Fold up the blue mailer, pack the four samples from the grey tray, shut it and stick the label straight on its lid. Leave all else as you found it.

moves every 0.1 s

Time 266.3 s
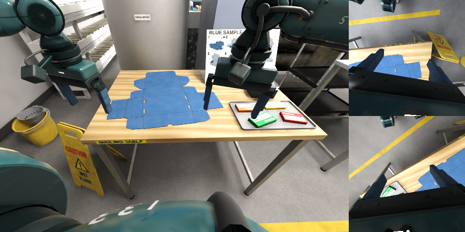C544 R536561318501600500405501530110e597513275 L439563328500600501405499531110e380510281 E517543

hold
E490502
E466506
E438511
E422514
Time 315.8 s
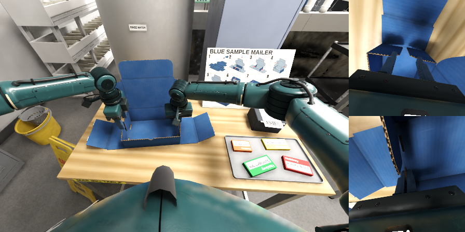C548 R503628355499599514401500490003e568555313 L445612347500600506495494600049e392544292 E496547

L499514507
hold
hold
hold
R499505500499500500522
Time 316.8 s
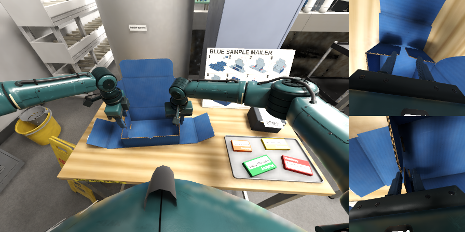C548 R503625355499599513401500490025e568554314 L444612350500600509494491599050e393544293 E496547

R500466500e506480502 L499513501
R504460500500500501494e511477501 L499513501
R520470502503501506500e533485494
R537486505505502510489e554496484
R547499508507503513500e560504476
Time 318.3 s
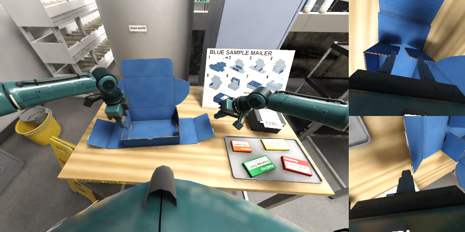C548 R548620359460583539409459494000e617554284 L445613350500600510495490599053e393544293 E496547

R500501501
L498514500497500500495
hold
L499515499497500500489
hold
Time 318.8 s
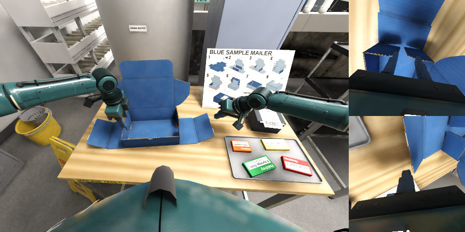C548 R548620359460583539409459494000e617554283 L444613350500600510495490599043e393545293 E496547

L499513499497499500496
L499514499
L498513499
hold
hold
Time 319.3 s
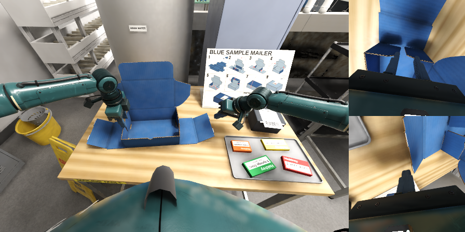C548 R548619359460583539409459494000e617554283 L445614350500600509495491599036e393545293 E496547

R499508501 L498513500500500501500
R498514501499500501500e498502502 L498513500502500501497
R498517501 L499513500503500501500
R498516502500500501500 L499512500503499500500
R498515500 L499512500503499500500
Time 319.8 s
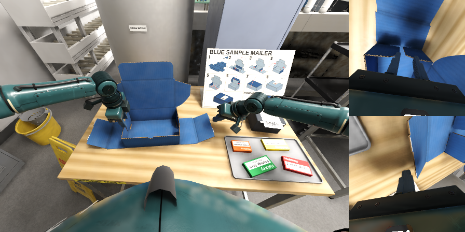C548 R547626359459583538410458495000e615556284 L445614350500599516495484599032e391545291 E496547

R498510501 L499512500502500501500
R498506501 L499512499501500500500
hold
hold
hold
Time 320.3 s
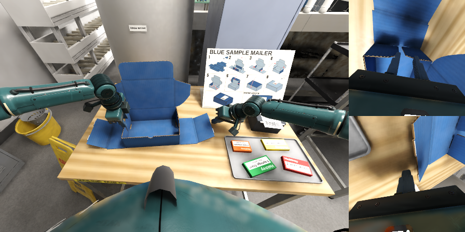C548 R546628359459583538410458495000e615557285 L445614350500598521495479598032e390545290 E496547

R492498500
R484494500
R480488500500500501500
R480482500500500502510
R480478499499500503507
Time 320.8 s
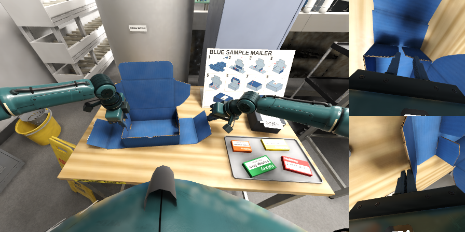C548 R538622358457582538410456495007e613556287 L445614350500598521495479598032e390545290 E496547

R483476500499500503518
R484479500500500503500
R484483500500500503530e498492505
R483485500499500503500e496495506
R482488500499500503529e495498506
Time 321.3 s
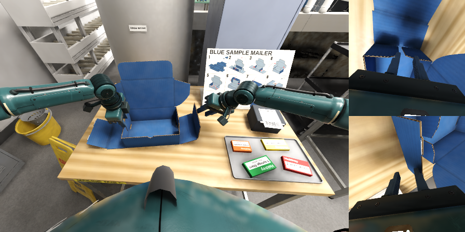C548 R529611358453580538413451495040e612553289 L444614350500598521495479598032e390545290 E496547

R480493500500500503500
R477496500500500503523
R475499500500500503500
R474501500500500502500
R475503499499500501497
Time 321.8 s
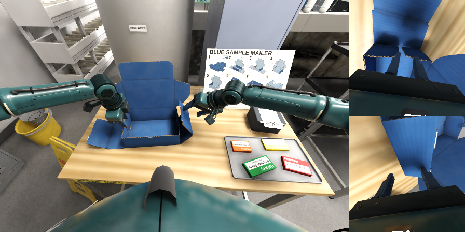C548 R516609357449577538415447495067e606555294 L445614350500598521495479598032e390545290 E496547

R476504499499500501495
R476505499
R476505499500499501500
R476506499
R477508499500500499496e483503511
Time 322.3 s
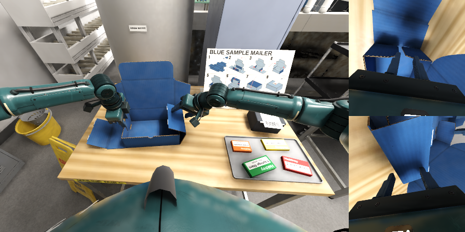C548 R503611356448576538416445495058e598559300 L445614350500598521495479598032e390545290 E496547

R481511500500500495500
R486514500500500490497
R493518500500500486500
R497519500500500483496
R500518501501500482500
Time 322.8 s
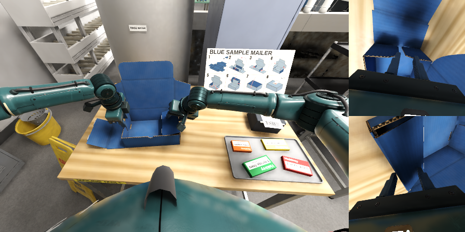C548 R498619356467586539406466495052e587559307 L445614350500598521495479598032e390545290 E496547

R501518501501500482494
R502517501501500482500
R502516501501500482490
R505514502501500484487
R508513501500500487487e483497505
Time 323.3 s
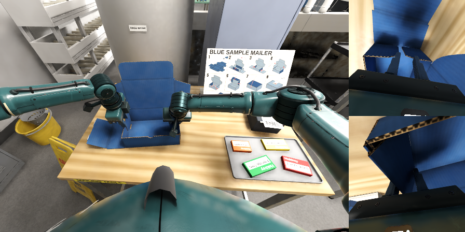C548 R501626356495591541400497494030e573558311 L445614350500598521495479598032e390545290 E496547

R510511502500500491500
R509508501499500496490
R508507501499500498475
R505506501
hold
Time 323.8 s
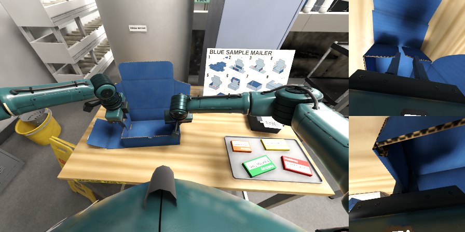C548 R503628356498591541400501493009e572558312 L444614350500598521495479598032e390545290 E496547

R502504501
hold
hold
hold
hold
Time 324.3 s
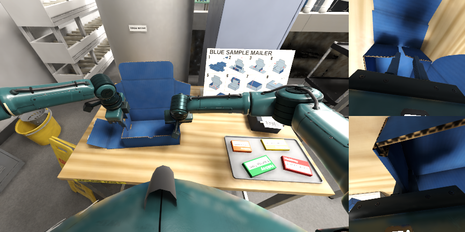C548 R503628356498591541400501493008e573558312 L445614350500598521495479598032e390545290 E496547

R502506501500501498508
R502509501
R502512501500501497500
R502516501
R502519501499501496508
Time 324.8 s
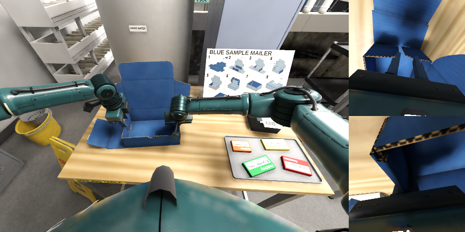C548 R503629357499591541400502493010e572559312 L444614350500598521495479598032e390545291 E496547

R502520500
R502518500
R502519501500501496500
hold
R501517501500501497508
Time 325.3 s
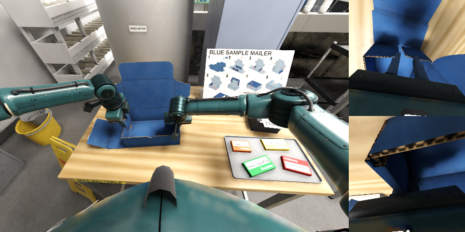C547 R503631357501591540400504493011e571559312 L444614351500598521495479598032e390545291 E496547

hold
hold
R502516501501501495523
R502516501501502493500
R501515501502501493500
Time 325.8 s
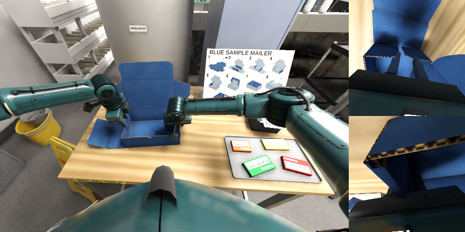C548 R504631357506592540401509493033e569559313 L444614351500598521495479598032e390545291 E496547

R500515501502501494500
hold
R498515501502501497500
hold
hold
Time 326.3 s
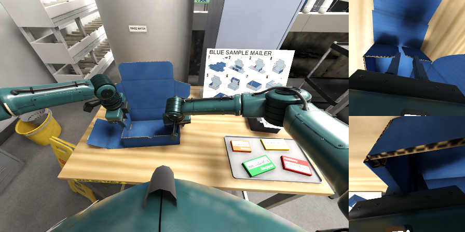C548 R504631357509591540401512493034e567559313 L444614351500598521495479598032e390545291 E496547

R500511501502502498504 L498504499
R502508502 L497496498497498500500
R502507502503501499500 L494488498497493497500
L491483499498488494500
R501507501502501499500 L489488498499485492500
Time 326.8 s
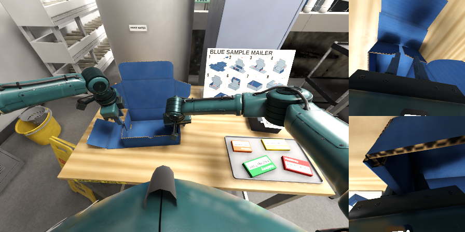C548 R505631356509591540401513493038e568559312 L441609349503598518481483597033e388544288 E496547

R501508501 L487495498499484492500
L487498498498483491500
L488498498498483491500
L487497498499484492500e489498487
L487497498499484492497e488497485
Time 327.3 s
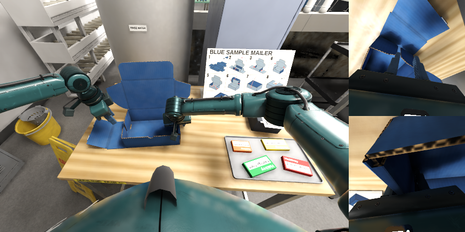C548 R505631356510591540401513494038e568559312 L434607347513597519450490586033e381544280 E496547

L487498499499484491500
L487499499499484492500
L486500499499484492500
L485501501499484492496
L484503501499484492500
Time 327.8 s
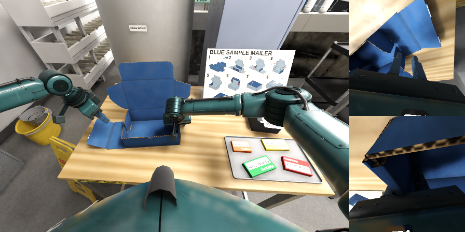C548 R505631356510591540401513494038e568559312 L427606347523595523426502567026e375545272 E496547

L484504502499484491496
L483506502499484491500
L482508503499484492495
L482510504499484492500
L481511505499483492495
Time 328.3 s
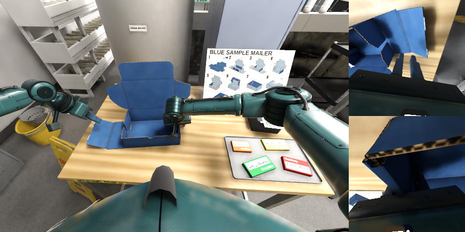C548 R505631356510591540401513494038e568559312 L417610348530591529410516541013e371547265 E496547

L481511505499483492500
L481511505499484492497
L481511505499484491500
L480511505499484491500
L481510505499484492500
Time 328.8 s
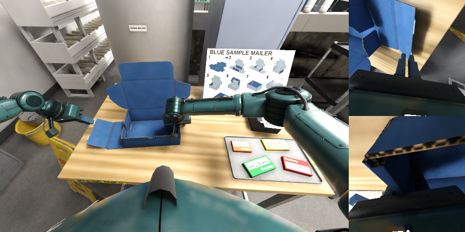C548 R505631356510591540401513494038e568559312 L407615350534586537406533511008e369549260 E496547

L481510504499485493492e498500495
L484509503500487494500
L489506503500491495500
L495504502
L498502502500499500500
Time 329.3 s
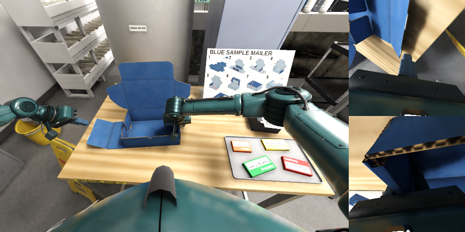C548 R505631356510591540401513494038e568559312 L400618352535583543409541495000e369549258 E496547

L500501501
hold
L500502501
L500507500500500499500
L501512500
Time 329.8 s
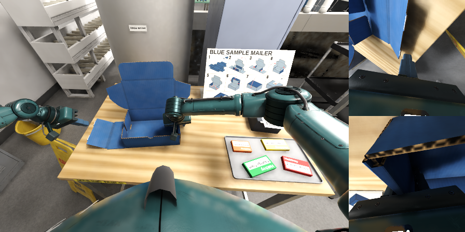C548 R505631356510591540401514494038e568559312 L400620351535583543409541495000e369550258 E496547

L502515500500500499500
L502516500
L501514500
L503510501
L509503501
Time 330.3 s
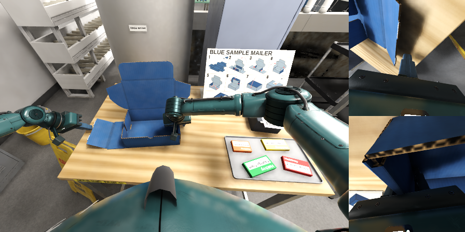C548 R505631356510591540401513494038e568559312 L402626351536583543409542495000e370553259 E496547

L516497502499500499500
L519489503500500498500
L520482502500500498510
L518477502500500497507
L517476502500500497521
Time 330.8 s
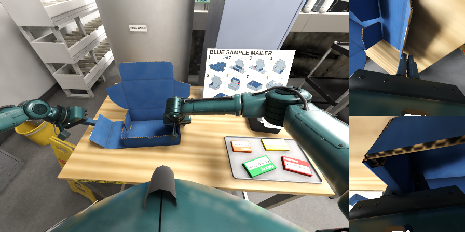C548 R505631356510591540401513494038e568559312 L412617352539581543411545495004e370551260 E496547

L516479502500500497500e499491501
L515483502500500497531
L516486502500500496500
L517488503500500496530
L520492503500500497500
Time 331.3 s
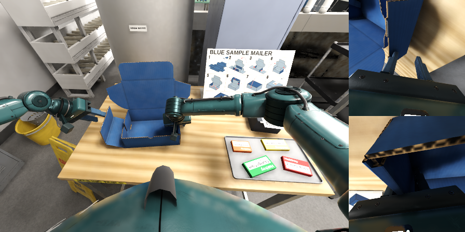C548 R505631356510591540401514494038e568559312 L421609352543579543414550495048e370548261 E496547

L522495503500500498524
L525498503500500497500
L525500503500500497503
L525503502
L525504502
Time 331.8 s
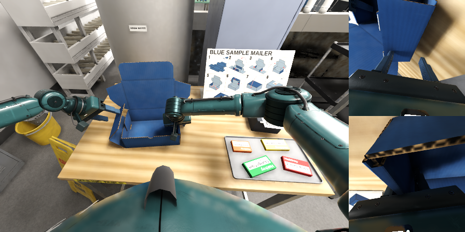C548 R505631356510591540401514494038e568559312 L434608353546577544416554495064e372549265 E496547

L524505502500500499500
L523505502500501499496
L523506502e507500513
L523508501
L519511501499500505500
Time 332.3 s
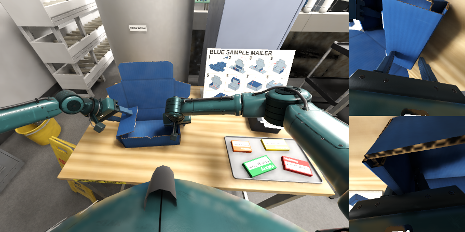C548 R505631356510591540401514494038e568559312 L447611354546577544416554495061e376550272 E496547

L513515501499500510495
L507517501499500514500
L502518500498500516496
L500518500498501518500
L500519501498501518494
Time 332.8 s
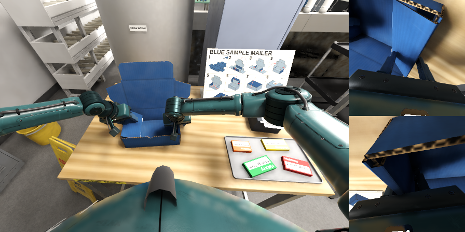C548 R505631356510591540401514494038e568559312 L449619354522588542404527494048e383551281 E496547

L498517501499500518500
L498517501499500517490
L493515501499500515490e515498515
L492513500499500512490e511497511
L490509500499500508488e506501505
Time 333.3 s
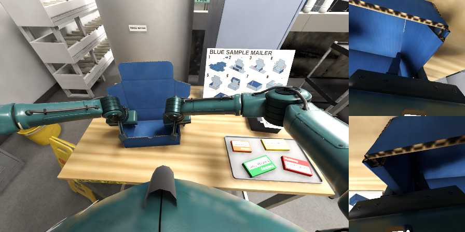C548 R505631356510591540401513494038e568559312 L447625354497591542400499494027e391551290 E496547

L489507500499500505490
L491506500499500502490
L494505501499500501490
L496504501499499501492
L497504501499499501493
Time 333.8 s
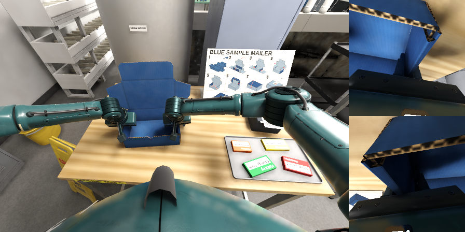C548 R505631356510591540401514494038e568559312 L445627354496591541400498494010e391552290 E496547

L498503501499500502495
L498503501499500502495
hold
hold
hold
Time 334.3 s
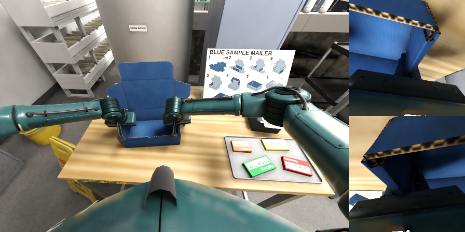C548 R505631356510591540401514494038e568559312 L445627354496591541400498494008e391552289 E496547

L499505501500500502508
L499508501
L499511501499500502500
L499515501499500503500
L499518500499500503508
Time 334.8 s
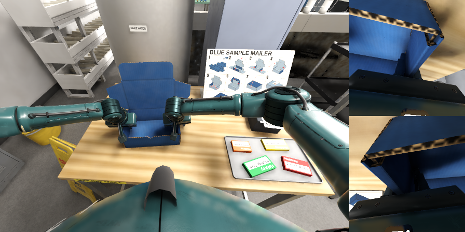C548 R505631357510591540401514494038e568559313 L445628354495591542400497494010e391552290 E496547

L499519500498500503500
L499518499498500503500
L499519500
L499518500499500503500
hold
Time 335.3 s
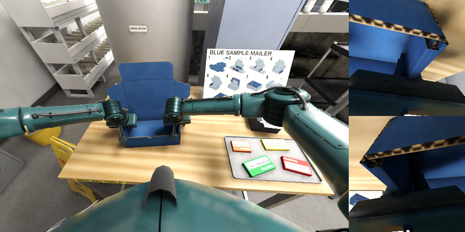C548 R505631357510591540401514494038e567559313 L445630355494591540400496494010e392553291 E496547

hold
L499516500500500505524
L498516500500500508500
L499516500500500508500
L500515501500499506500
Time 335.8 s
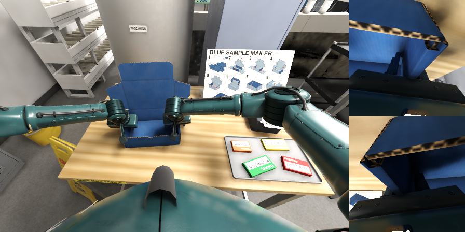C548 R505631357510591540401514494038e567559313 L444630354488591539401489495034e394553292 E496547

L501515501501499504500
hold
hold
R501497501 L501509501
R501484501e506488502 L501500501
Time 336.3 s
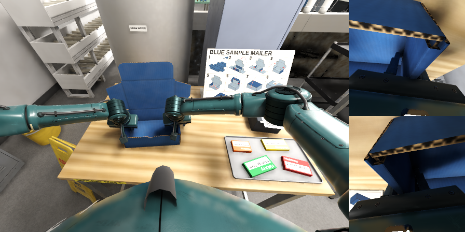C548 R505630356511591540401514494038e568559312 L444630354487591539401488495034e394553292 E496547

R500466502e507479504 L501484501
R501454500501500500503e509475504 L500468501502499502500e497483500
R507455495500504501500e513477501 L499457502e495477500
R515463490498508503505 L499457501500502501500e494477498
R525480484497512504500 L496465500498508501500
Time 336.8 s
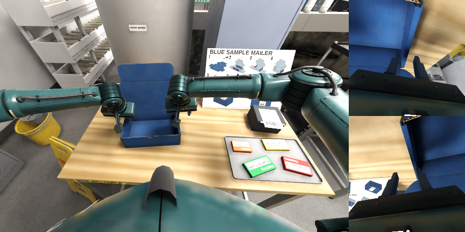C548 R509610354511591540401512500044e574547313 L444613353485591540401486496034e392544291 E496547

R532494479497516504505 L493474498496514502500
R535501477496517504500 L492484497495517502500
R535503477496518505505 L492490498495517502500
R535504477496518505500 L491493498495517502500
R535504476496517505504e533502482 L491494497495518502500
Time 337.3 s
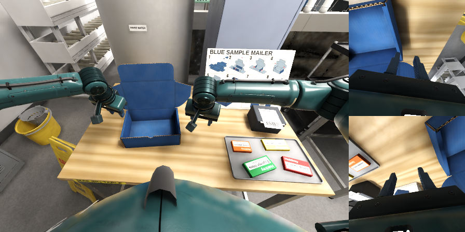C548 R529609340514595528406503534058e592549306 L439603352494594534406483530034e386539286 E496547

R535504476495517505500e533499480 L491496497495518502500
R535503476495518505505 L492496497495517502500
R535503477496518504500 L492496497495517502500
R535504477496518504504 L491496497495517502500
R534504477496517505500 L490496497495517502500
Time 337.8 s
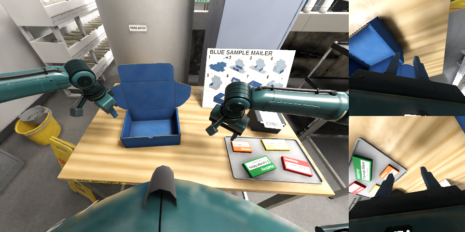C548 R548610327512598517423499563067e610549293 L434601350500597526422484561034e383537283 E496547

R534504477496517505505 L491496496495518503500
R534504476496517505500 L491496496495518503500
R534503477496517505504 L491496497495517502500
R534503477496518504500 L490496497495517502500e499494498
R534504477496518504505e521490460 L490496496495517502497
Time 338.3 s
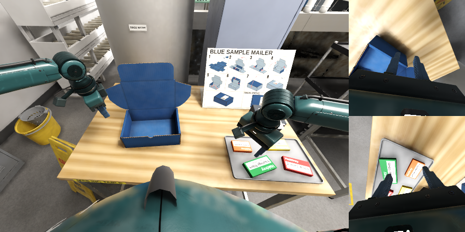C548 R567611313507600507448498586081e625546272 L429598348503599516448488584034e382534281 E496547

R534504477496517505500 L490496496495517502500
R533503478496516505500 L490496496495517503500
R526503482497513504500 L490497496494518503500
R518501488498510502500 L491495497495518502500
R510501493498505501500 L491496497495517502500
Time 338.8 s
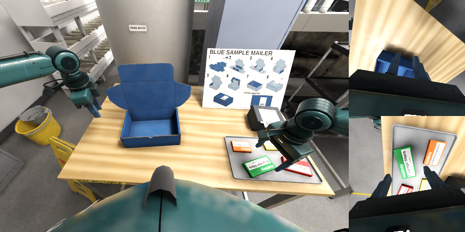C548 R581613304500600500471500596081e632541252 L424596346502600505479496598031e382534281 E496547

R503500498499501500503 L491496497495515502500
R500500500500500500500 L494497498497511502500
L496498499498507501500
hold
hold
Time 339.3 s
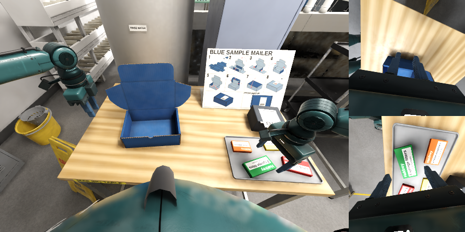C548 R581613303500600500471500596084e632541251 L421595345500600500494500600031e382533282 E496547

hold
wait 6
R504506501501500497500
R509514503502500494500
R514524505503499491500
R517531506503499489500
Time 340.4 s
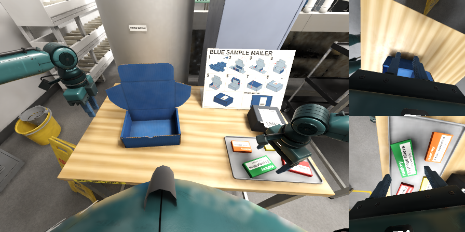C548 R584619305508600503471500596084e631542253 L421595345500600500494500600031e382533282 E496547

R513531505502500491500
R506525502502500496500
R502517500
R501510500500500499494
R500505500
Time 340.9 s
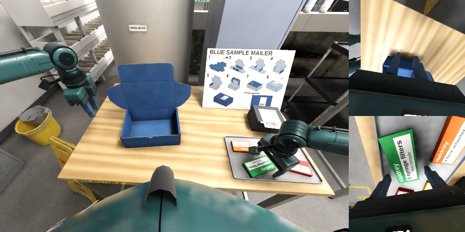C548 R588631306517598505470500596081e630546258 L421595345500600500494500600031e382533282 E496547

R499503500500500500494
R500501500500500500494
R500500500500500500494
R500499501500500500494
R500500501500500500494
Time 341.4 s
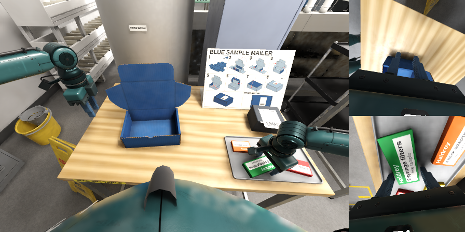C548 R588632306517598505471501596066e630546258 L421595345500600500493500600031e382533282 E496547

R500500500500500500494
R500500499500500500494
R500500500500500500494
R500500500500500500494
R500499500
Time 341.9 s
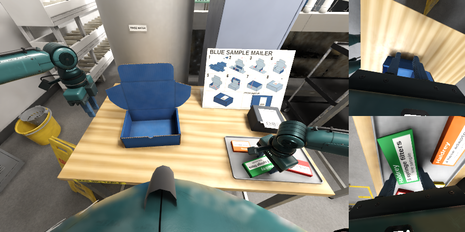C548 R588632306517598505471500596055e630546258 L421595345500600500493500600031e382533282 E496547

R500495500500500500494
R498489501500499500500
R489483504500496500500
R478479508500493500500
R465481513500490500500e491505527
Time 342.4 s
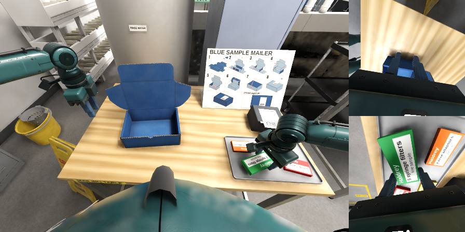C548 R583625308517598506465500594054e629546260 L421595345500600500493500600031e382533282 E496547

R457485516500487500500e485506538
R454487518500486500500
R453488518500486501500
R453488518500486501500
R453487517500485500500
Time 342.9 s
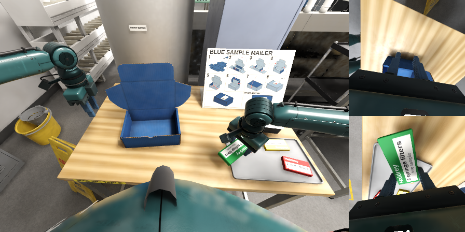C548 R559617318514598510442500581054e618550282 L421595345500600500493500600031e382533282 E496547

R453487517500485500500
R453487518500486501500e466499535
R453488517500486501500
R453488517501485500500
R453490517501485500500
